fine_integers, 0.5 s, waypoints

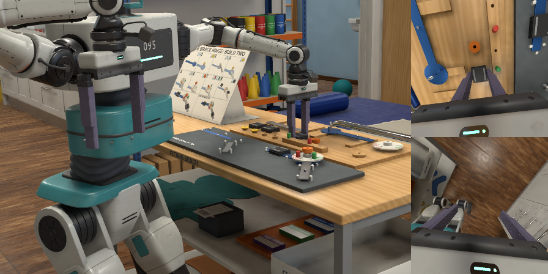R 303 -319 239, 0 0 -100, 0 -100 0, 128. L 274 592 29, 0 0 -100, -41 -91 0, 43. Base. Camera 1107 -1222 522, -53 81 -24, 84 54 -4
30321,-31905,23926,-31416,31,-11,12800,27391,59187,2916,-30721,6509,45,4334,0,0,0

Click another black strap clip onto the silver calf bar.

30323,-31904,23926,-31415,31,-11,12800,27537,58968,6915,-30727,6495,45,3335,0,0,0
